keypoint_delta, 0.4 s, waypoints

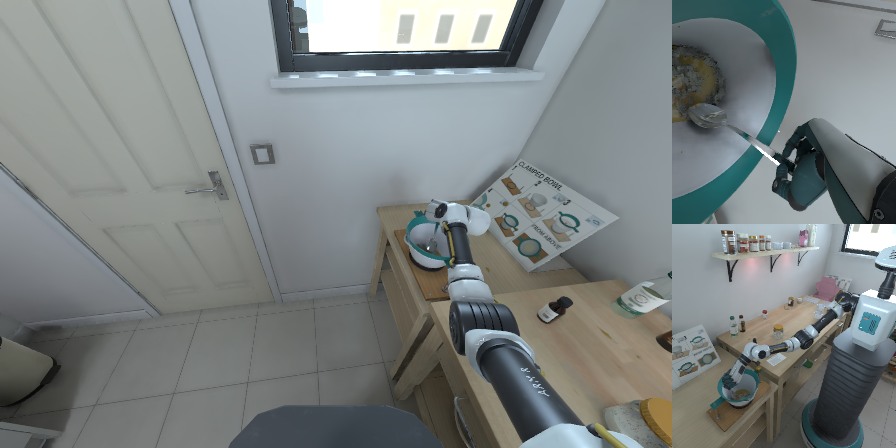R 393 532 660, 53 45 72, -84 19 51, 4, tips 18 33 107, 18 59 108, 7 44 65, -10 42 57, -22 41 52. Base. Head 0 41. Camera 719, 0 66 75, 100 0 0

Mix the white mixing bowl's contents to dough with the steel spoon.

R516499452496505499503504494t500503498i501496498m500500500r500499500l501499501 B500500500
